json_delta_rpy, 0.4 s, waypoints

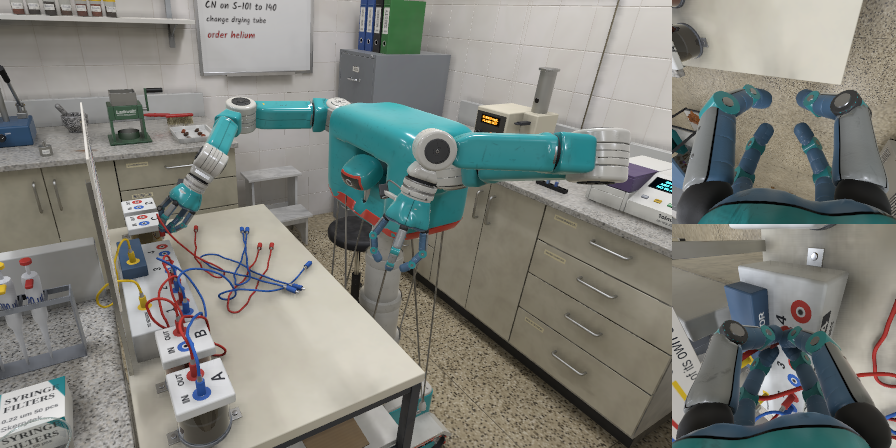R 640 -111 124, 62 1 -79, -57 70 -44, 4, tips 0 -11 120, 2 0 121, 0 6 122, -16 0 121. L 325 441 244, 30 1 -95, -67 -70 -22, 34, tips 0 24 123, 23 0 123, 0 -24 123, -23 0 123. Base. Camera 760 979 649, -45 -78 -44, -87 49 4

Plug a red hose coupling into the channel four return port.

{"right": {"position": {"x": 1.2, "y": -2.8, "z": -5.3}, "rotation": {"roll": -0.8, "pitch": -0.6, "yaw": 1.5}, "grip": 0.00, "thumb": {"thumb_x": 0.0, "thumb_y": 18.4, "thumb_z": -13.4}, "index": {"index_x": -31.2, "index_y": 0.0, "index_z": -31.4}, "middle": {"middle_x": 0.0, "middle_y": -33.5, "middle_z": -32.4}, "ring": {"ring_x": 33.5, "ring_y": 0.0, "ring_z": -26.5}}, "left": {"position": {"x": 0.2, "y": -0.6, "z": 0.3}, "rotation": {"roll": 0.0, "pitch": -0.5, "yaw": -0.1}, "thumb": {"thumb_x": 0.0, "thumb_y": 0.1, "thumb_z": 0.0}, "index": {"index_x": -0.1, "index_y": 0.0, "index_z": 0.0}, "middle": {"middle_x": 0.0, "middle_y": -0.3, "middle_z": 0.1}, "ring": {"ring_x": -0.3, "ring_y": 0.0, "ring_z": 0.1}}, "base": {"forward": 0.5, "left": 0.0, "turn_left": 0.0}}
